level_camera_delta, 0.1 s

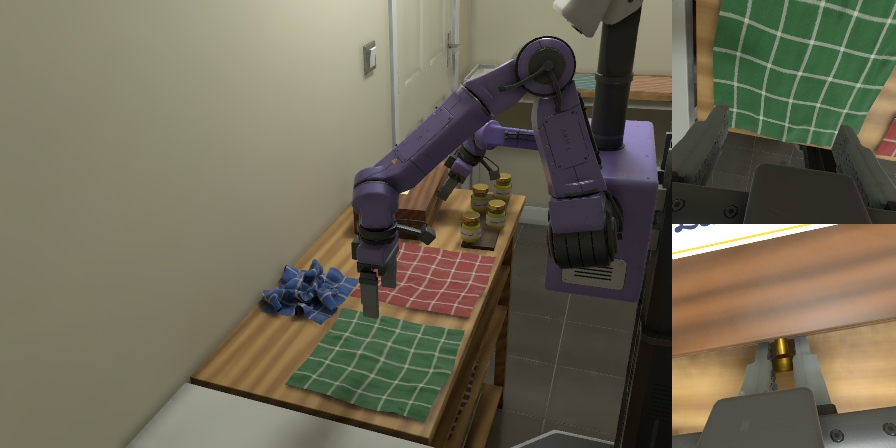R 257 775 1701, -47 87 16, 32 0 95, 20. L 38 668 1025, 0 100 0, 37 0 93, 94. Base. Camera 1642, -3 45 89, 100 7 0

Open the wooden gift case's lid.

R498497501500499500494 L500500500 B500500500
